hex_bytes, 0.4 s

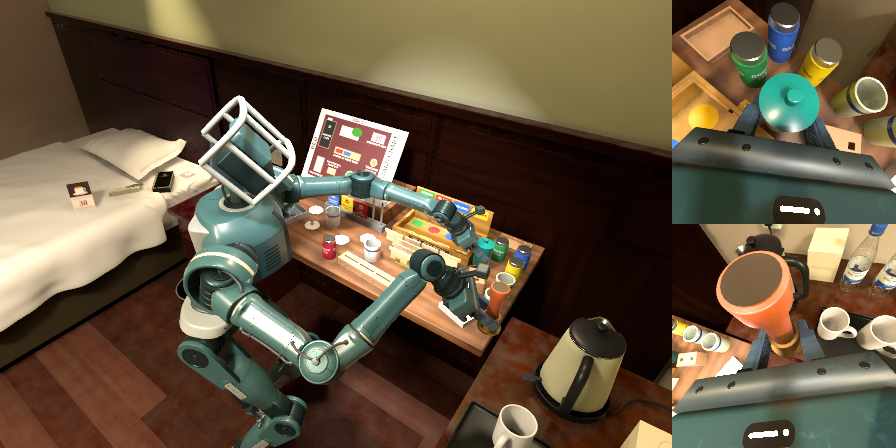R 353 725 672, 76 64 -11, -15 0 -99, 38. L 491 889 1112, 70 71 -10, -14 0 -99, 54. Base. Camera 1239, 0 57 82, 100 0 0

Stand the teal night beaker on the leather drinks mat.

ADA8075A3800800800FC89829026D97EC7FA815919800800800
